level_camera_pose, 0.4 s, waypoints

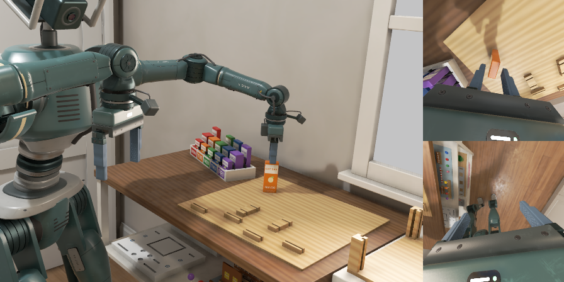R -171 344 943, 0 100 0, -39 0 -92, 110. L 225 519 1546, 1 100 1, -7 1 -100, 35. Base. Camera 647, 1 29 96, 100 -4 0
R457586486500600500461500408110 L556630636501600501493501400035 B500500500

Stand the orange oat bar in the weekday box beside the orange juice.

L556634636
